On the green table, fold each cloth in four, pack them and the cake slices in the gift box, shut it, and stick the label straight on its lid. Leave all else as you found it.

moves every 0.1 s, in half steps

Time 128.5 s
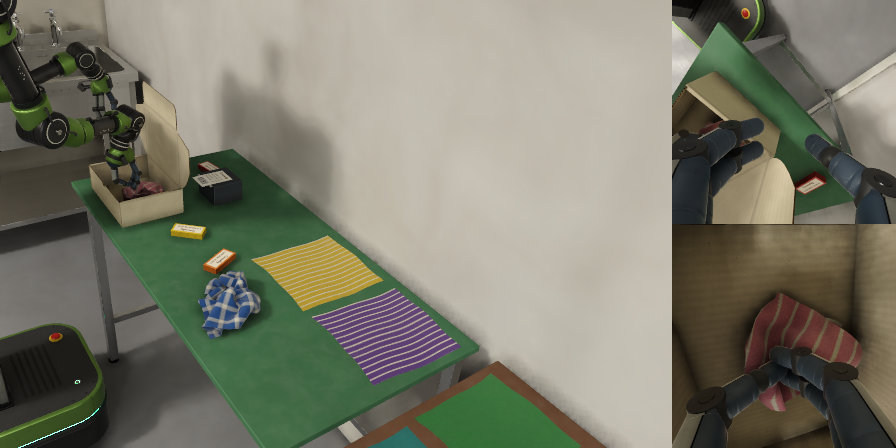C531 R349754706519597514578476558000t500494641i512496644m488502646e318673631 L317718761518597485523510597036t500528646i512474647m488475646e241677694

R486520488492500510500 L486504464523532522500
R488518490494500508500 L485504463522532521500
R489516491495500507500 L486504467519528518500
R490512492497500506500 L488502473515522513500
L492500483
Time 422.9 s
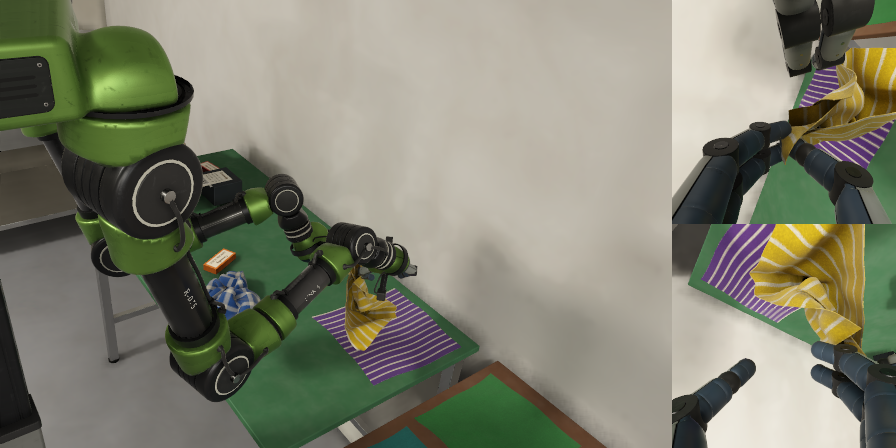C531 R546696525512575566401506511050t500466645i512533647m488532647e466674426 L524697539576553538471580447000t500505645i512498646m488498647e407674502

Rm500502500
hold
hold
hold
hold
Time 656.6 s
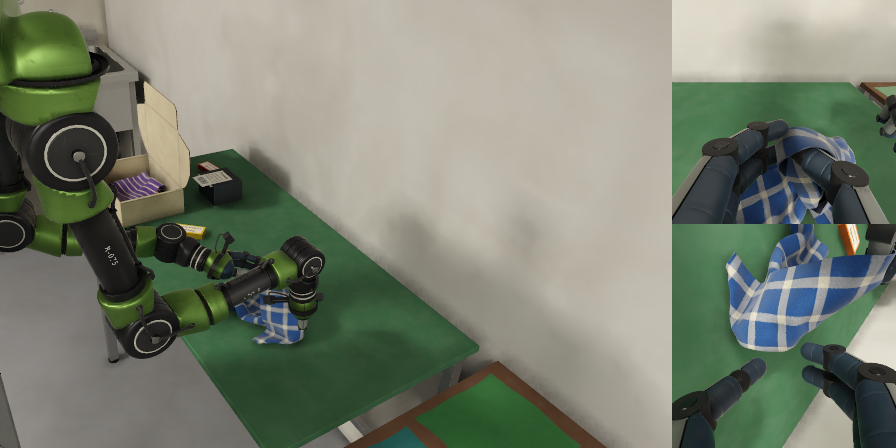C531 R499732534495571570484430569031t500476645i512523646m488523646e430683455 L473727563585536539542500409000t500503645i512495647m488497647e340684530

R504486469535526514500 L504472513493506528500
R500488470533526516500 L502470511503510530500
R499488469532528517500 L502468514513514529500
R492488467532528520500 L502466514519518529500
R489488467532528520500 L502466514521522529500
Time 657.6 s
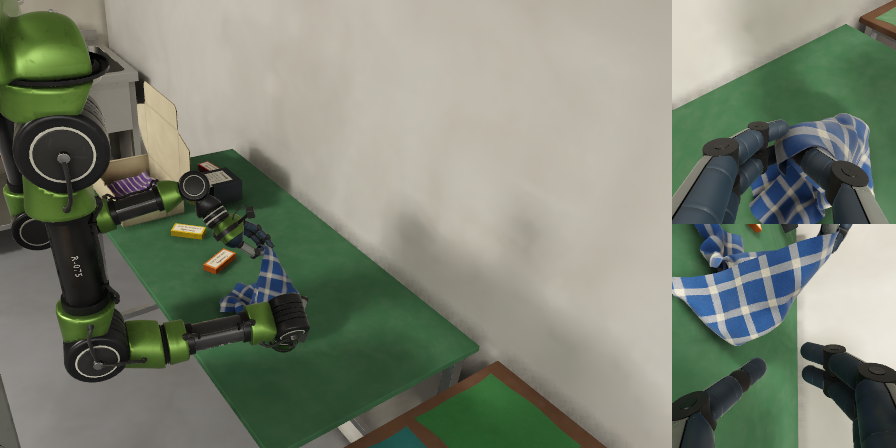C531 R497727522513534593525408531031t500476645i512523646m488523646e413685443 L475715568572561531515531406000t500503645i512496647m488497647e354685535

R481500488525520518500 L503474506529526520500
R481500491522516518500 L503478503530528516500
R482500495522514518500 L503480503530528516500
R482500495520514519500 L504480502532530514500
R480502496520516519500 L504480502532530514500
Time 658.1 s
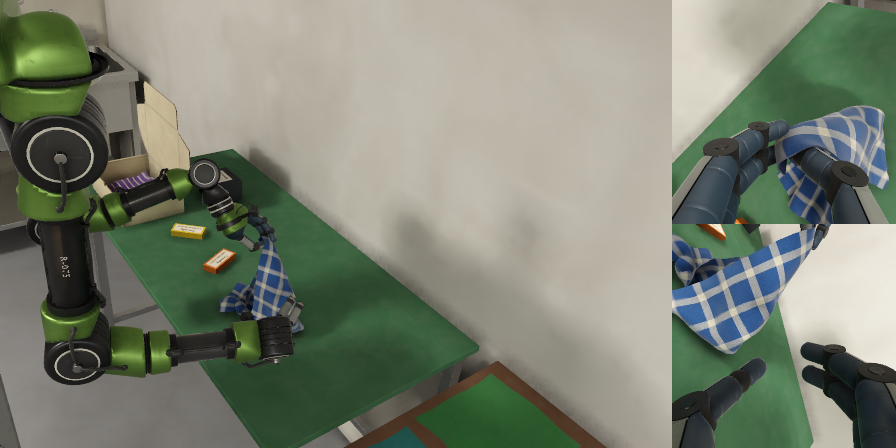C531 R493727520523519595542409508031t500476645i512523646m488523646e407685441 L476710569570564531489553416000t500503645i512496647m488497647e360684537

R482500498520516519500 L503482503532530514500
R480500499520514519500 L503480503532528514500
R480500499520514519500 L501482501530528516500
R479500500520514519500 L501482501530528516500
R479500500520514519500 L501482501532530514500
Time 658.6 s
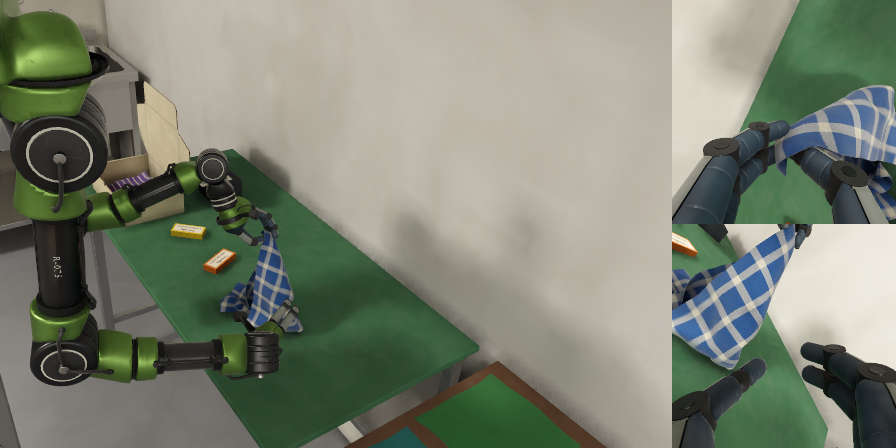C531 R490727520532509594554417490031t500476645i512523646m488523646e402684439 L477706570570565531466568435000t500503645i512496647m488497647e366684538

R480500502519514518500 L501482501533530516500
R482500501519512518500 L500482500533530516500
R480500502516510518500 L500484500532528517500
R480500502515510519500 L500486500532528517500
R481500503515508519500 L501486501532528517500
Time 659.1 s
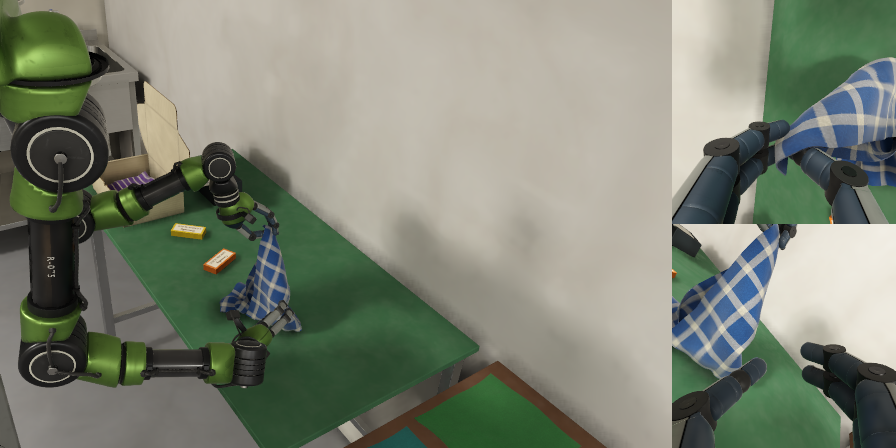C531 R487727521539503592563426476031t500476645i512523646m488523646e399684438 L477703570569565531448575459000t500503645i512496647m488497647e370683539

R481500503516508518500 L501486501530528516500
R481500503516508518500 L501486501532528517500
R480500505515508519500 L500486500532528517500
R478498506515508519500 L500486500532528517500
R478498509515508519500 L500486500532530517500
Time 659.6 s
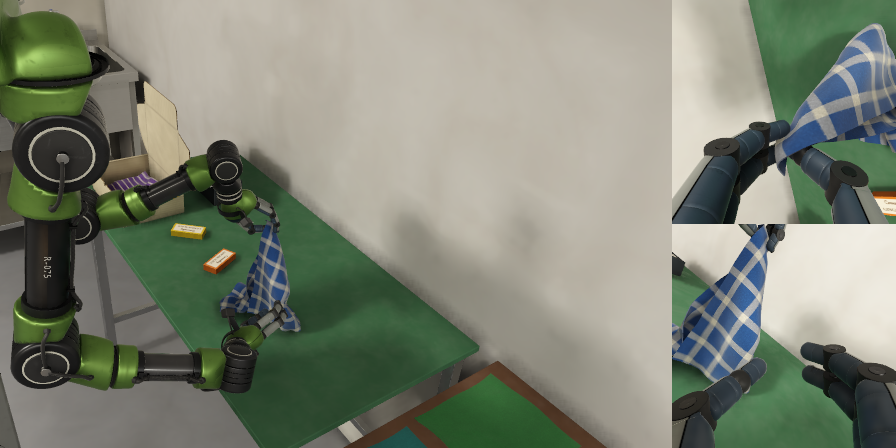C531 R483727521544499590570439464031t500476645i512523646m488523646e396683436 L478700571568566532434574488000t500503645i512497647m488497647e374682538

R478498509516508518500 L499484501532528517500
R478500509516508518500 L499484501532528517500
R477500507515508519500 L499484499530528516500
R478500509513506520500 L499484499529530517500
R477500510513504520500 L499482499529530520500
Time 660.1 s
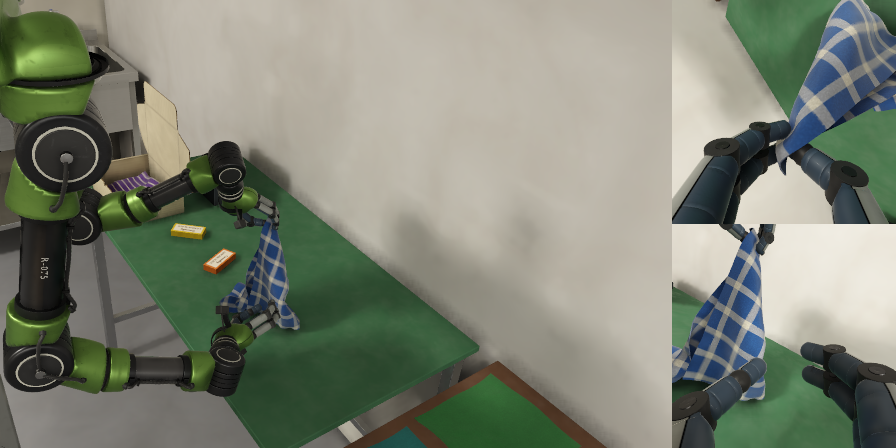C531 R479727523550496586576453454031t500476645i512523646m488523646e394682434 L478697571567567532426564519000t500503645i512497646m488497647e375681537

R477500513512502519500 L499480501529528520500
R474502516510502520500 L499482501527528521500
R472502517512500522500 L500482500527528521500i500522487
R472502517510500523500 L499480499529530523500
R471502519512500522500 L499480499529530523500
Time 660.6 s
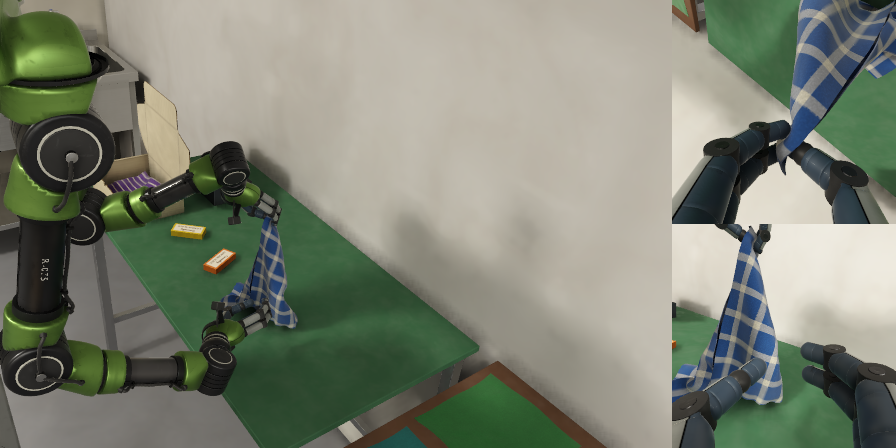C531 R474728527552497585581472449031t500476645i512523646m488523646e394682431 L479694571563571532425544550000t500503646i512497647m488497647e378681536

R469502520512500522500 L499478499529530523500
R469504523512500522500 L499478499527528521500
R469506523510500523500 L497478500527528521500
R468506524509498522500 L497478500527528521500
R471504524510500520500 L497478500527528521500
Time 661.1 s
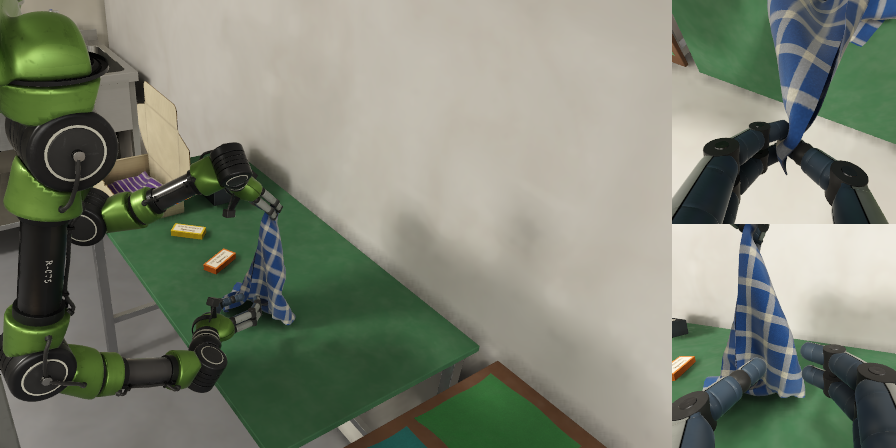C531 R468729532553499585584490447031t500476645i512523646m488523646e396682429 L478689571558574534433520572000t500503645i512497647m488497647e380680535

R474504521509500519500 L499480499522526518500
R478504517508500515500 L499484499518520514500
L497490500511512509500
R491500505 L497496500
hold
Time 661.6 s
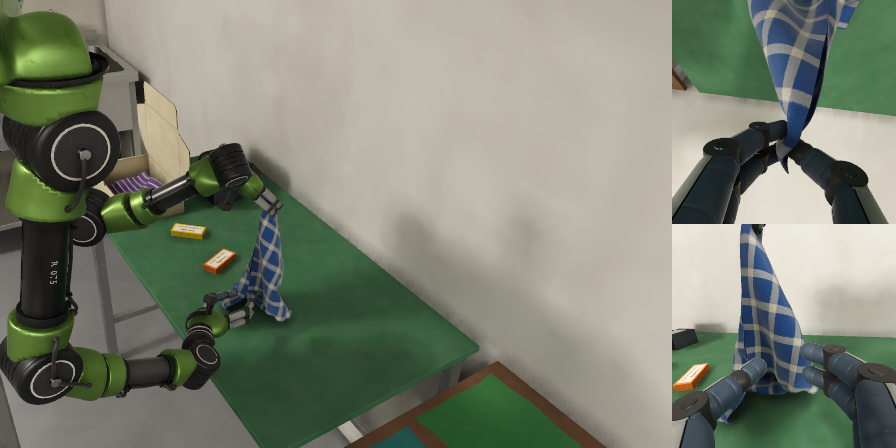C531 R464729535553500585585500447031t500476645i512523646m488523646e398682427 L479687571555576535442505581000t500503645i512497647m488497647e380680534

hold
hold
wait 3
R497498500
L496498501
hold
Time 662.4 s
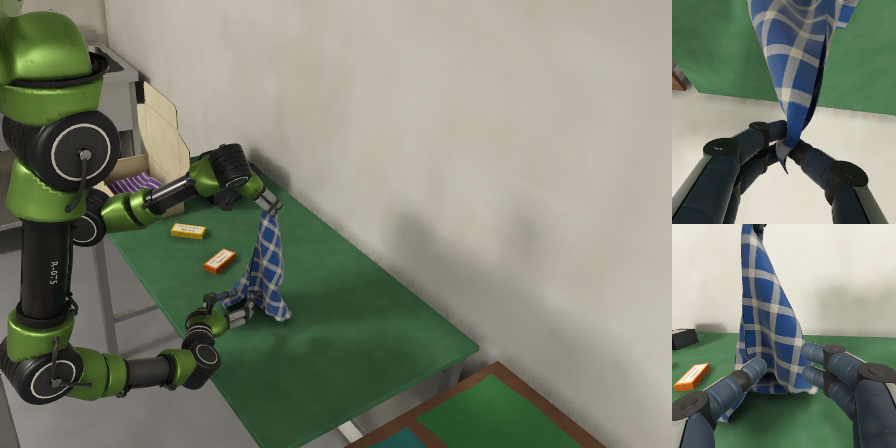C531 R464729535553500585585500447031t500476645i512523646m488523646e398682427 L479687571555576535442504581000t500503645i512497647m488497647e380680534

R497498500
hold
hold
hold
hold
hold
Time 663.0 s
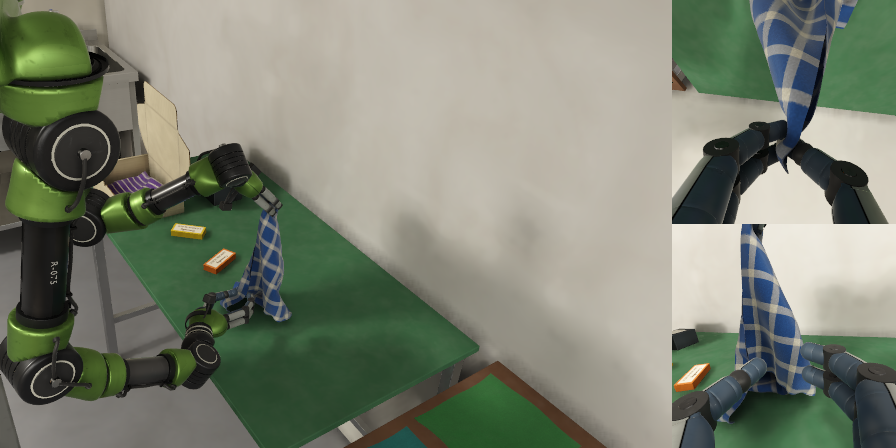C531 R464729535553500585585500447031t500476645i512523646m488523646e398682427 L478687571555576535442504581000t500503645i512497647m488497647e380680534

hold
hold
hold
hold
hold
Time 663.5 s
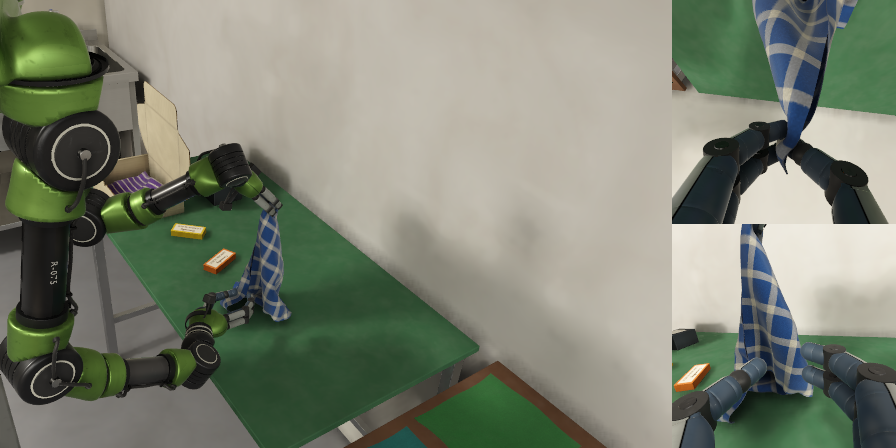C531 R464729535553500585585500447031t500476645i512523646m488523646e398682427 L478687571555576535442504581000t500503645i512497647m488497647e380680534

hold
hold
hold
hold
hold
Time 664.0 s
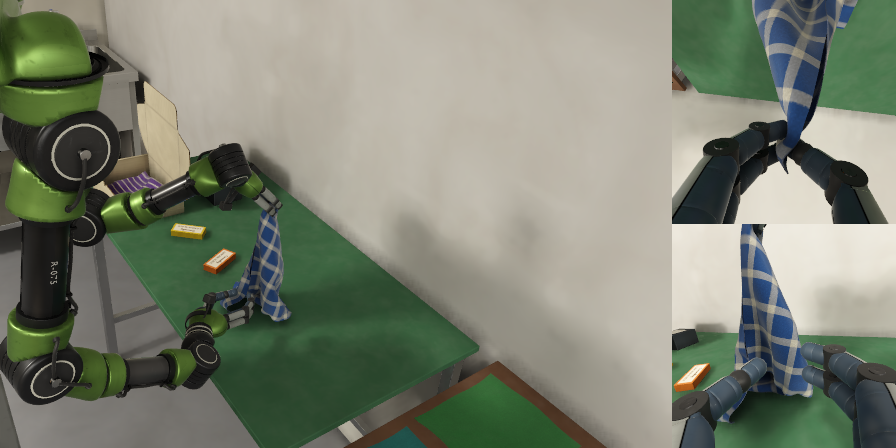C531 R464729535553500585585500447031t500476645i512523646m488523646e398682427 L478687571555576535442504581000t500503645i512497647m488497647e380680534

hold
hold
hold
hold
hold
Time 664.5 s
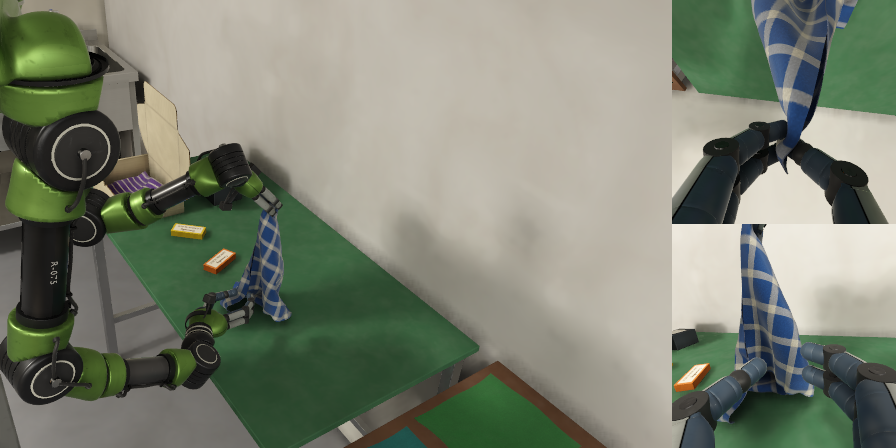C531 R464729535553500585585500447031t500476645i512523646m488523646e398682427 L478687571555576535442504581000t500503645i512497647m488497647e380680534

hold
hold
hold
hold
hold
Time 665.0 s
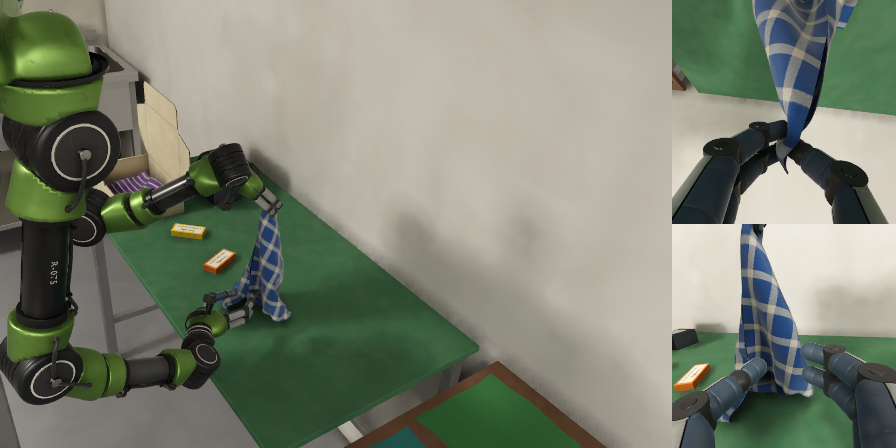C531 R464729535553500585585500447031t500476645i512523646m488523646e398682427 L478687571555576535442504581000t500503645i512497647m488497647e380680534

hold
hold
hold
hold
hold
hold
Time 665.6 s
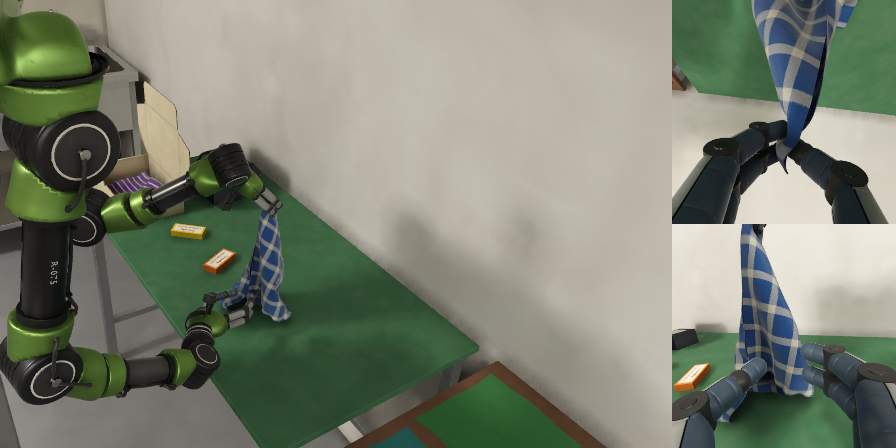C531 R464729535553500585585500447031t500476645i512523646m488523646e398682427 L478687571555576535442504581000t500503645i512497647m488497647e380680534

hold
hold
hold
hold
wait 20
R499498499 L502500493499500499500
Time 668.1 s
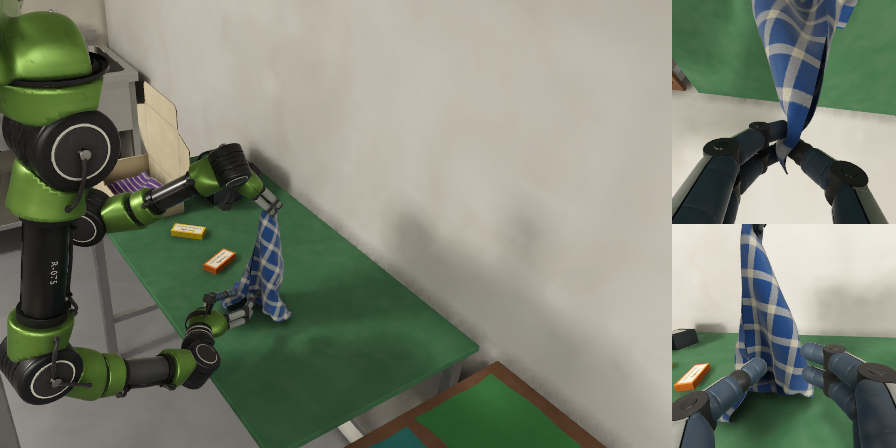C531 R464729535553500585585500447031t500476645i512523646m488523646e398682427 L478687571555576535442504581000t500503645i512497647m488497647e380680534

R500498494500502500500 L508498485499500496500
R502496487500504500500 L515498472497500494500
R504496483500506500500 L521496464497500494500
R505496482500508500500 L525496459497502494500
R505496482500508500500 L526496457496500493500
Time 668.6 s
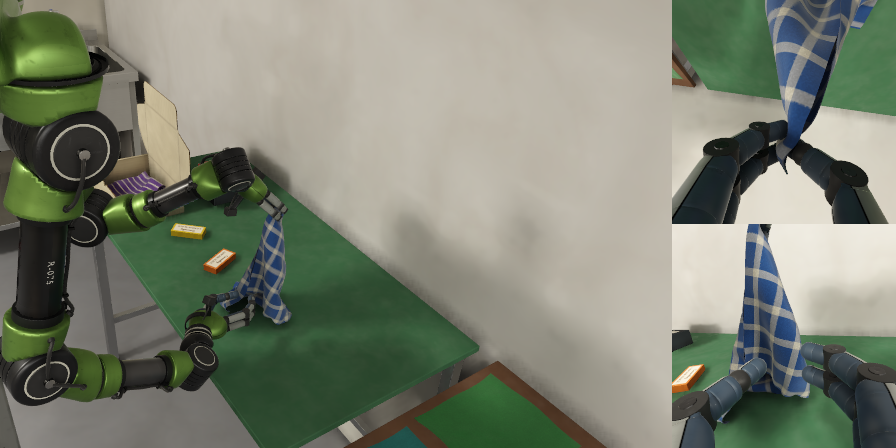C531 R465729532556500583583500444031t500476645i512523646m488523646e396682426 L483686565558574534443508581000t500503645i512497647m488497647e382679533

R506496483500508500500 L527498456496500493500
R506494483500508500500 L527498456496500493500
R506496483500508500500 L527498456498502491500
R506496483500508500500 L527496459498502491500
R508496485500508500500 L527496459496500493500
